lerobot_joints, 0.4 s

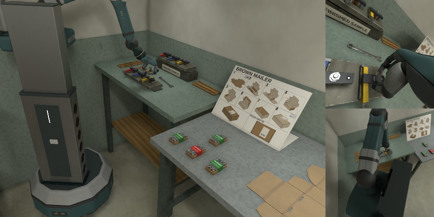R joints 83 56 108 -21 1, 142 -546 924, 1 0 -100, 11 -99 0, 2, tips 18 34 106, 19 58 108, 7 45 63. Torso joints 820. Base. Camera -1338 -636 1536, 87 0 -50, 3 -100 4
{"j1.pos": 83.0, "j2.pos": 56.1, "j3.pos": 107.7, "j4.pos": -21.0, "j5.pos": 0.6, "grip.pos": 3, "thumb_x.pos": 17.8, "thumb_y.pos": 33.9, "thumb_z.pos": 106.0, "index_x.pos": 18.5, "index_y.pos": 57.8, "index_z.pos": 107.7, "middle_x.pos": 6.6, "middle_y.pos": 44.9, "middle_z.pos": 63.0, "t1.pos": 819.7, "forward.pos": 0.0, "left.pos": 0.0, "turn_left.pos": 0.0}

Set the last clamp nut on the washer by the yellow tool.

{"j1.pos": 83.9, "j2.pos": 56.0, "j3.pos": 108.0, "j4.pos": -21.4, "j5.pos": 0.2, "grip.pos": 0, "thumb_x.pos": 17.9, "thumb_y.pos": 37.9, "thumb_z.pos": 104.0, "index_x.pos": 19.1, "index_y.pos": 53.8, "index_z.pos": 105.7, "middle_x.pos": 6.6, "middle_y.pos": 44.9, "middle_z.pos": 62.9, "t1.pos": 819.7, "forward.pos": 0.0, "left.pos": 0.0, "turn_left.pos": 0.0}
